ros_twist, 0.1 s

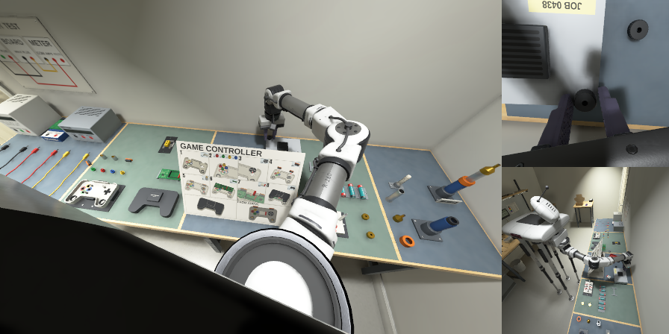R 852 155 73, 0 0 -100, -51 86 0, 31. Base. Head 21 54. Camera 239 26 657, 56 21 -80, 35 -94 0

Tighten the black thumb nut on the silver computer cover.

twist: {linear: {x: 0.000, y: 0.000, z: 0.000}, angular: {x: 0.00, y: 0.00, z: 0.00}}
gripper: {position: 0.013}
cmd_vel: {linear: {x: 0.000, y: 0.000}, angular: {z: 0.00}}
head: {pan: 0.00, tilt: 0.00}
